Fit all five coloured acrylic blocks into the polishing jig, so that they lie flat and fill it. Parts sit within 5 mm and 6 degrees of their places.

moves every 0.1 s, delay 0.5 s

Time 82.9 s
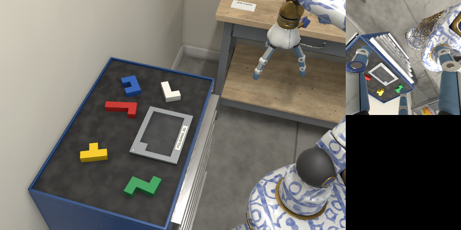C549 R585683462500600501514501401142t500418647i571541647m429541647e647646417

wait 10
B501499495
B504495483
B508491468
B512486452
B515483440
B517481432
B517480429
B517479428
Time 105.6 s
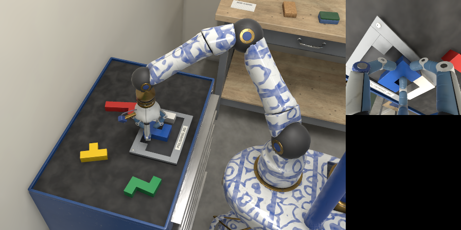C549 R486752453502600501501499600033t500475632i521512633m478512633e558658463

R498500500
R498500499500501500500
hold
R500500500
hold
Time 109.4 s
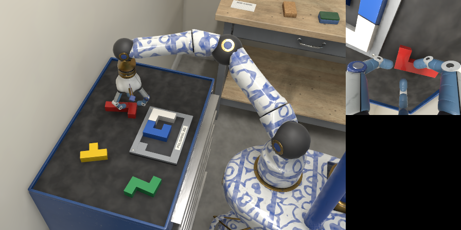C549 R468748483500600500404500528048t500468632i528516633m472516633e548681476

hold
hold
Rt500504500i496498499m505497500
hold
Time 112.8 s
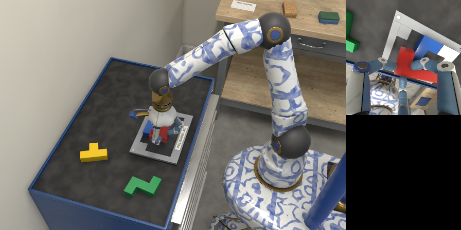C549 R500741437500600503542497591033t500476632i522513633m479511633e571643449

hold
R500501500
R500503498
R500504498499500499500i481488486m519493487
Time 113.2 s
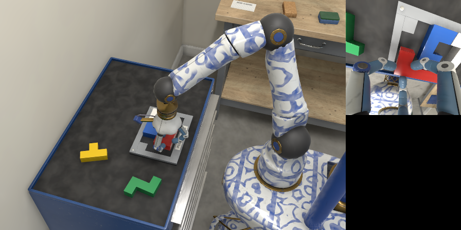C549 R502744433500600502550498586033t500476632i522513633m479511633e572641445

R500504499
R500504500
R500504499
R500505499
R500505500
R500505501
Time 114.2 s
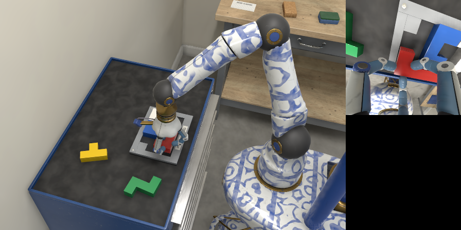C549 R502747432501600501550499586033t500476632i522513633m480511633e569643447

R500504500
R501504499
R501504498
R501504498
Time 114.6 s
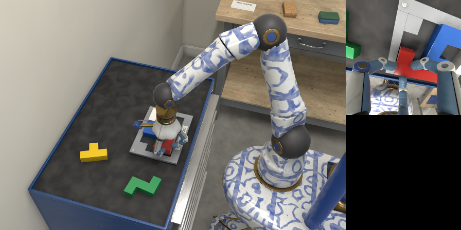C549 R502750433501600502550498587033t500476632i522513633m480511633e568644448

R500503499
R500501500
hold
hold
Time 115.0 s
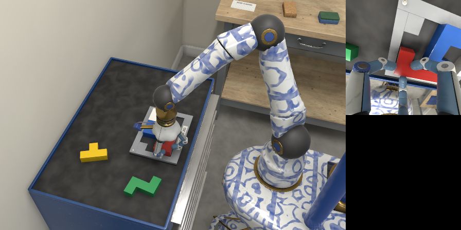C549 R502752432501600502550498587033t500476632i522513633m480511633e567644448

R500500500t500507497i489493493m511496494
Rt500501500i499499500m501500500
Rt500499500i501500500m499500500
Rt500498500i502501500m498501500
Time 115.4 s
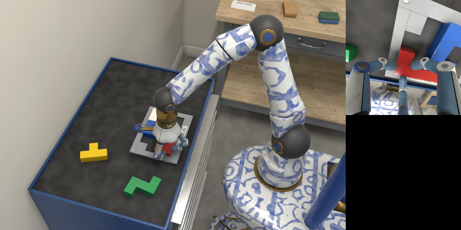C549 R502753432501600502550498587033t500476632i522513633m480511633e566644448

Rt500497500
Rt500496500i503502500m497502500
R500500500t500494500i505503500m494504500
hold
Ri502502499
hold
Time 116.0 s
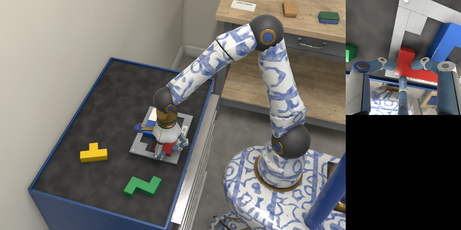C549 R502753432501600502550498587035t500474633i523513633m479511633e566644448

R500497500i500500499
R500491500
R497485496500497500500
R490480487499490500500
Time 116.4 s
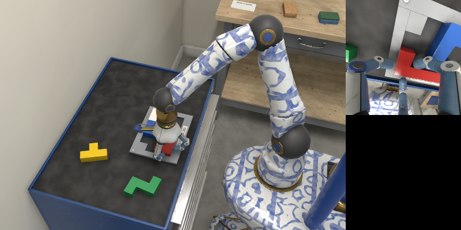C549 R502753432501600502550498587047t500468633i528516634m473515633e566645448

R481482476499480500500
R473490465499471500500
R468499459499465500500
R466502456499462500500e458523499
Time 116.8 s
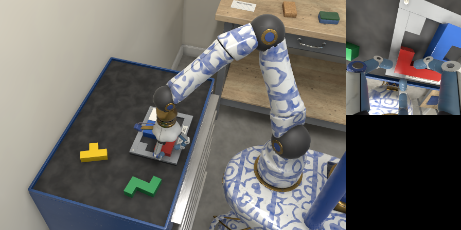C549 R502751432501600502549498587048t500468633i528516632m472515633e567644448

R468504457499464500500
R472507461499470500500
R478509470499478501500
R485507480499487501500
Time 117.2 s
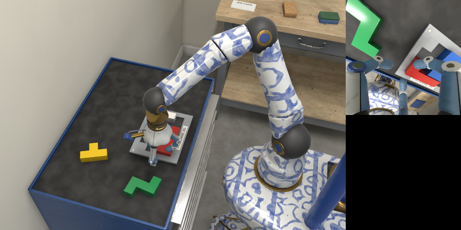C549 R494745421500600501519499598048t500468633i528516632m472515633e563646448

R492504489500493501500
R497502496
hold
hold
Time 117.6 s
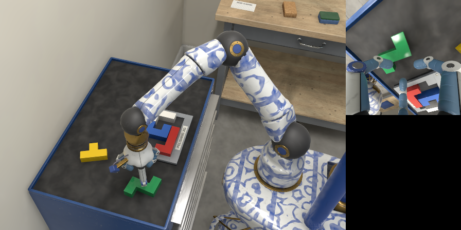C549 R481747404501600500472500596048t500468633i528516632m472515633e545656447

hold
R499505501
R498511502499500501500
R499514501
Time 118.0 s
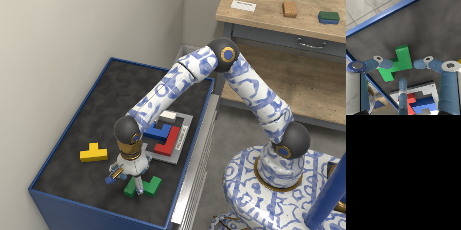C549 R478749400500600500463500593048t500468633i528516632m472515633e539660445

R500512501e495508505
R500507500e496507505
hold
hold
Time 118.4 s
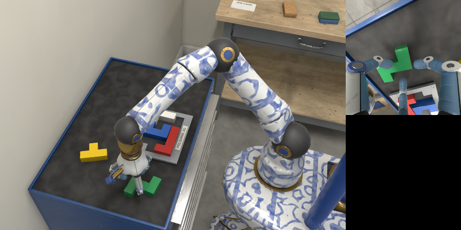C549 R477750400500600500463500593048t500468633i528516632m472515633e539661445

hold
Rt500505500i495498500m504498499
hold
Ri496498500m505498500
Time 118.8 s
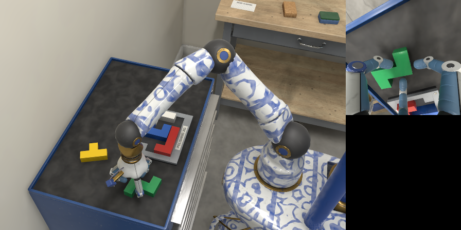C549 R477754400499600499463501593048t500468633i528516632m472515633e537664447

Rt500503500i496497500m504498500
Rt500506500i496497500m504498500
Rt500505500i496497500m504498500
Ri496498500m504498500
Rt500501498i496497497m504497497
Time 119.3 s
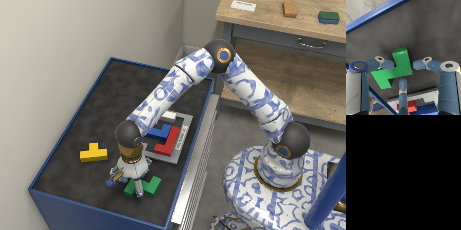C549 R477754400499600499463501593041t500471633i525515632m475514633e537664447

Rt500507495i489493493m511493493
Rt500512492i483490487m517490487
R500496500t500513492i482490487m518490487
R500490500
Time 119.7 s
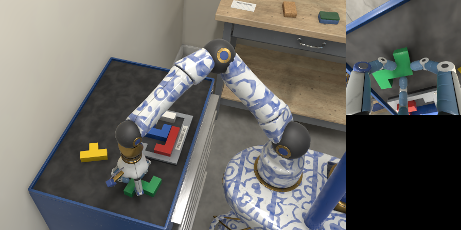C549 R477754400499600499463501593033t500475633i521513633m478513633e538663447

R500477502
R501463506i483489488
R506463519500499499500
R512478539500498499500
R516493555500497499500
R518499560500496498500
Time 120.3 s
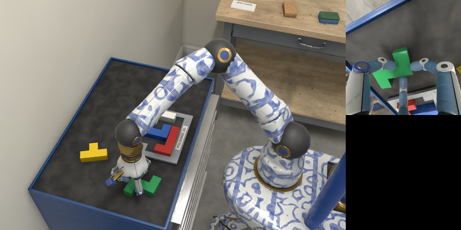C549 R477752400499600499463501593033t500475633i520513632m479512633e538663447

R518500559500496498500
R518501558500496498500
R519501559500496499500
R519501559500496499500
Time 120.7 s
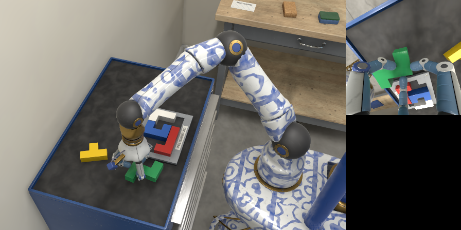C549 R479740408499600499462500592033t500475633i520513632m479512633e546657450

R517500557500496498500
R516501553500497498500
R512505541500498499500
R508509525
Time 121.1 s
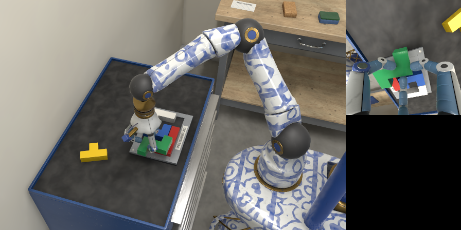C549 R487740433500600499456501590033t500475633i520513632m479512633e559656462

R503508510i484488488
R501504502
R500501500
Re499503502
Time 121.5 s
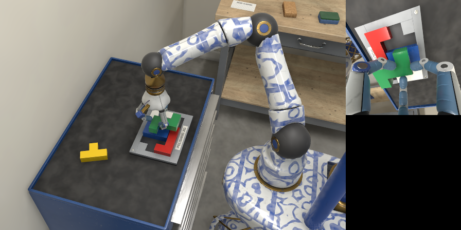C549 R495740457502600498451502587033t500475633i520512632m479512633e570657470

hold
hold
hold
R501500500
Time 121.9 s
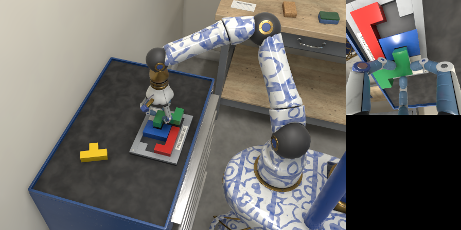C549 R497743463502600498451502587033t500474633i521512632m479512633e573659473

R502502501499501500500
R502503502498501501500
R501504501
R500504500
R500504500t500514491m517489488
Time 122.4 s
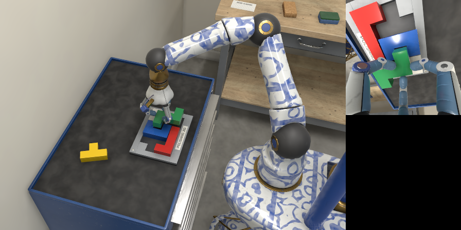C549 R497744463502600499451502587033t500474633i521512632m479512633e572660474

R500504500
R500505499
R500506499
R500506499
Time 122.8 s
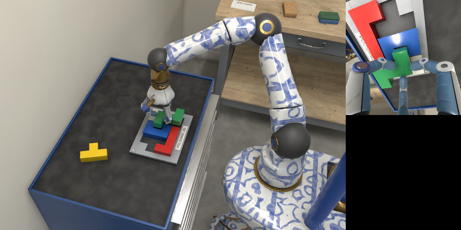C549 R497745464501600497452503587033t500474633i521512632m479512633e573660475

R500505499
R500505499
R500504500
R500503501i484488489m516489488
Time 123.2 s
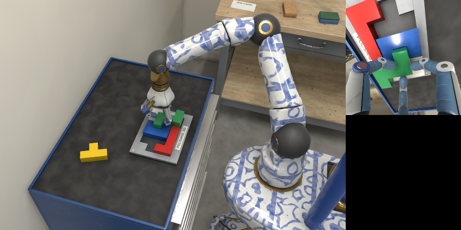C549 R497747464501600497452503587033t500474633i521512632m479512633e573661475

R501502501
R501501501
hold
hold
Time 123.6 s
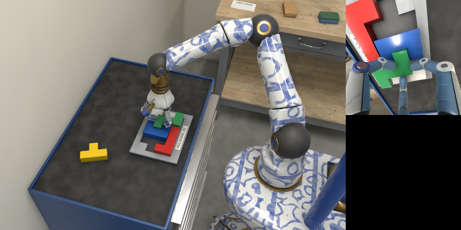C549 R497750463501600497452503587033t500474633i521512632m479512633e572662475

R500500500t500513491i486489490m515490489
Rt500506497i493495496m507495496
Rt500499500i500500501m500500501
Ri501501500m499501500
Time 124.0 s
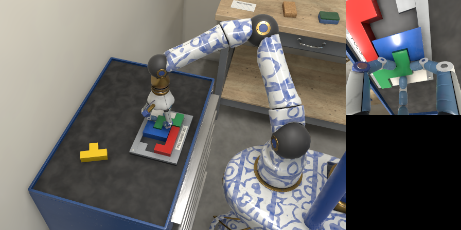C549 R497751464501600497452503587033t500474633i521512632m479512633e572662476

Rt500498500i502501500m498501500
Rt500496500i504503500m496503500
Rt500494500i506504500m494504500
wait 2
R500494500t500500499
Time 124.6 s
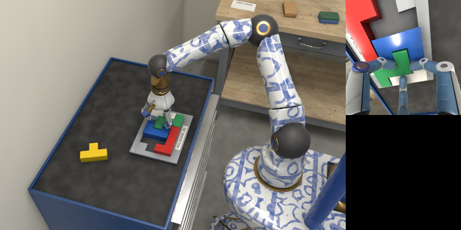C549 R497751464501600497452503587033t500474633i521512633m479512633e572662476

R499486500i501500500
R488481493500502500500
R473481483501505500500
R458487474501507500500
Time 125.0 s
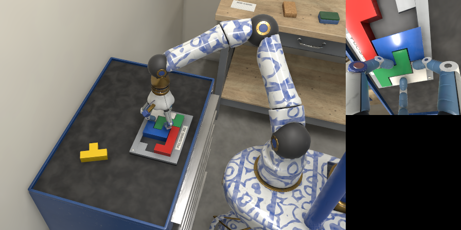C549 R497751464501600497452503587045t500468633i526515633m474515633e572662476

R449494468501508500500
R445499465501510501500
R444501465502511501500
R445501465502511501500
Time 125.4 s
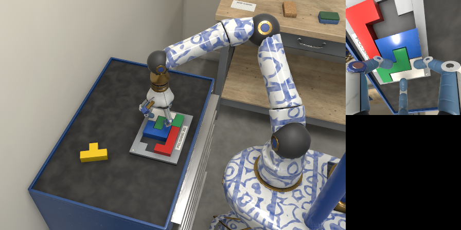C549 R496746463501600497452503588047t500468632i527516633m473516633e571661474

R445502465502510502500
R452504470502509502500
R463506476502506502500e468525475
R470506480501504502500e473531484
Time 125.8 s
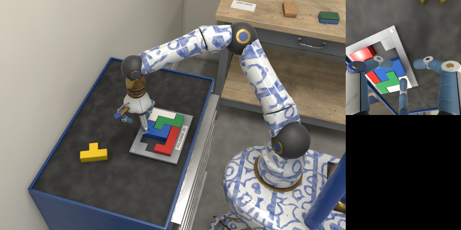C549 R476743451501600497463503593047t500468632i528516633m473516633e553665467

R475506481e473549494
R483505488501502501500e480554501
R492504499e491536504
hold
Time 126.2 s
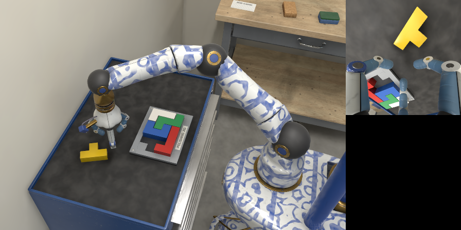C549 R454743437501600499477501597047t500468632i528516633m473516633e532675453

R501500501500500501500
hold
hold
Rt500498504i504502505m496502505
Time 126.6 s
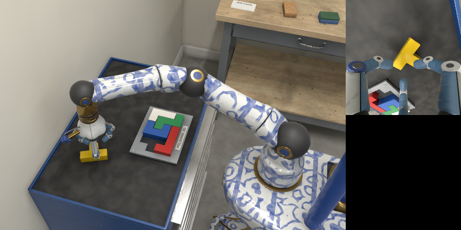C549 R444745430500600499482501598047t500468632i528516633m473516633e521693449

R500500500t500496506i504503506
hold
Rt500498502m498501502e499504500
hold
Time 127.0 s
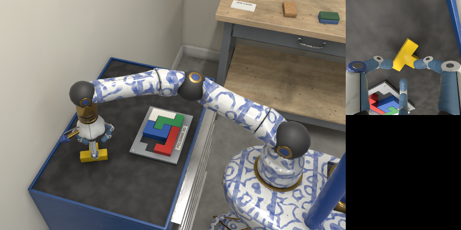C549 R443746431499600499483500598047t500468632i528516633m473516633e521696450

hold
Rt500501499i498498497m503498497
Rt500505495i496497494m504497494
Rm504498495
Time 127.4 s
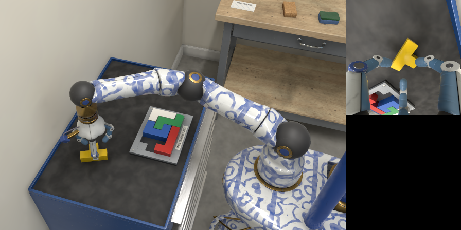C549 R443746431499600499483500598056t500465638i532518638m469518638e521696450

Rt500502496i496498497m504498497
R500500500i496498499m504498499
Rt500500499
Rt500502500i495497500m505497500
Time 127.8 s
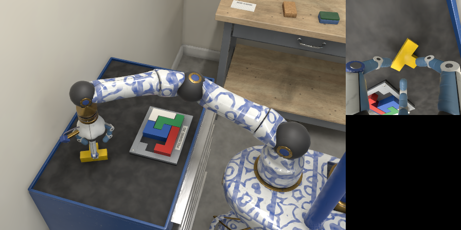C549 R443746431499600499483500598056t500464638i531518638m468518638e521697450

Rt500503500i495497500m505497500
Rt500503501m505497500
Rt500502500i495497500m505497500
Rt500506500i495497500m505497500
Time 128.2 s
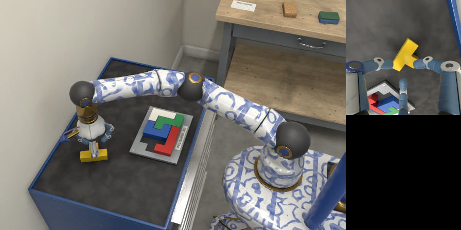C549 R443746431499600499483500598045t500468633i526515633m474515633e521697450

Ri495497500m505497500
Rt500505500i495497500m505497500
Rt500504500i495497500m505497500
Rt500504500i495497500m505497500
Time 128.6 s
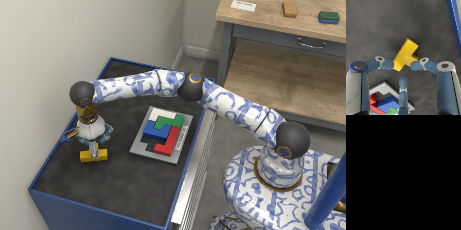C549 R443746431499600499483500598036t500471633i521512633m479512633e521697450

Rt500505500i495497500m505497500
Rt500505500i495497500m505497500
Rt500505500i495497500m505497500
Rt500505499i495497499m505497499
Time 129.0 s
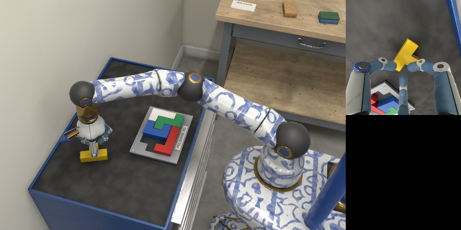C549 R443746431499600499483500598023t500477633i516509633m485509633e521697450

Rt500505499i495497499m505497499
Rt500505500
Rt500504500
R500498501500501500500t500504501
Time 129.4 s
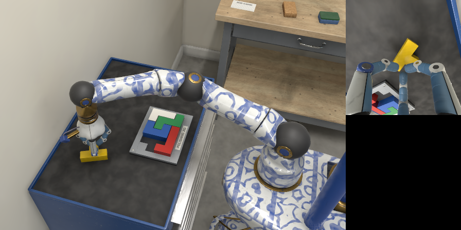C549 R443746431499600499483500598011t500482633i510506633m490506633e521697450

R500494502t500505500e502491498
R500493502t500505500
Rt500502498i496499497m504499497
Rt500503498i494497496m506497496
